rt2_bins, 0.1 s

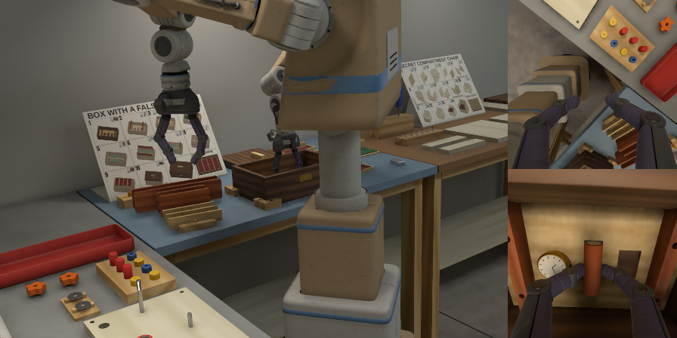R 234 -332 854, 0 0 -100, -61 -79 0, 16, tips 0 -16 146, 0 17 146. L 290 238 1075, 0 0 -100, 100 3 0, 34, tips 0 26 146, 0 -25 147. Base. Camera -277 1333 1381, 34 -90 -27, -94 -33 -7

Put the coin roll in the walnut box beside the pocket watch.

0 128 128 128 128 128 128 247 128 123 130 128 135 130 128 128 128 128 128 128 186 128 128 128 128 128 128 128 128 128
